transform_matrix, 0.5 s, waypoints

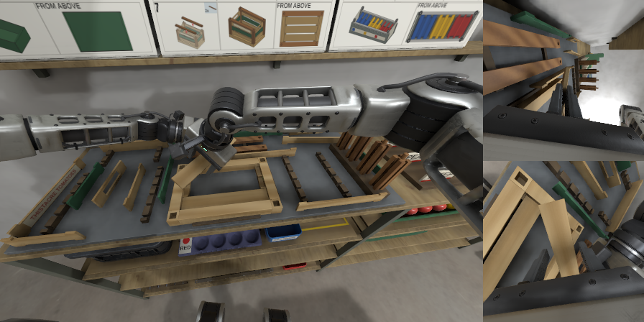R 426 143 112, 24 44 -86, 40 76 50, 58. L 532 108 108, 27 -88 -38, -23 -44 87, 7. Base. Camera 122 7 425, 71 6 -70, 8 -100 0
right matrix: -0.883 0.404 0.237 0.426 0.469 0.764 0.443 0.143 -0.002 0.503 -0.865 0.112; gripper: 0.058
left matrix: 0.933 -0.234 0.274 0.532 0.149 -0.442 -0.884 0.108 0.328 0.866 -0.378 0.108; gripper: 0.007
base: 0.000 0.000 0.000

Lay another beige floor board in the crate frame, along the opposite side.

right matrix: -0.883 0.409 0.231 0.426 0.470 0.764 0.442 0.142 0.004 0.499 -0.866 0.112; gripper: 0.029
left gripper: 0.000
